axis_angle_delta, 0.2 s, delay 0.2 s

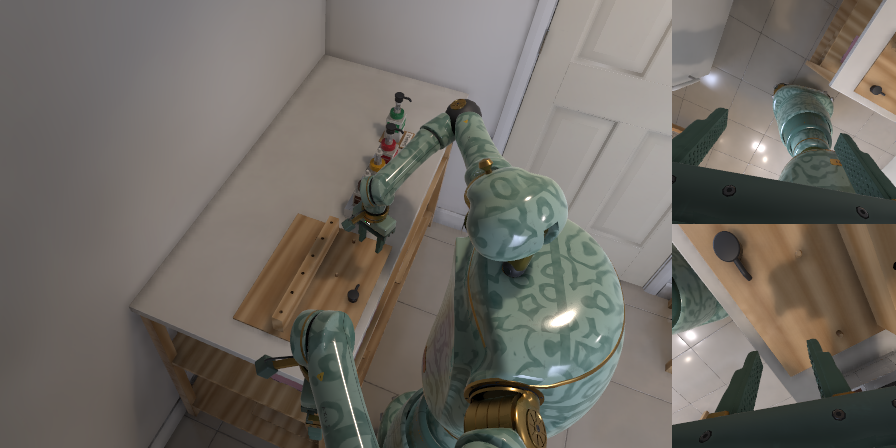R 307 -345 113, 0 0 -100, 84 -55 0, 47. L 350 218 408, 0 0 -100, 0 -100 0, 110. Base. Camera 300 562 1292, 7 -63 -77, -99 -15 3

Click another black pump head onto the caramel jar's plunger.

right position: 1.9 9.4 -3.3; rotation: -0.01 -0.01 1.00 15.7
left position: 0.0 0.0 0.0; rotation: -0.81 0.59 0.07 0.1
base: 0.0 0.0 0.0
